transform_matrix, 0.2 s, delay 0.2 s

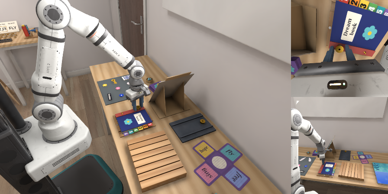R 422 -180 48, 0 0 -100, -100 5 0, 34. Base. Camera -20 -723 669, 53 58 -62, 73 -69 -2
matrix: -0.046 -0.999 -0.004 0.422 -0.999 0.046 -0.004 -0.180 0.004 0.004 -1.000 0.048; gripper: 0.034
base: 0.000 0.000 0.000

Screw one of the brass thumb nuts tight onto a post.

matrix: -0.028 -1.000 -0.004 0.422 -1.000 0.028 -0.004 -0.180 0.004 0.004 -1.000 0.048; gripper: 0.000
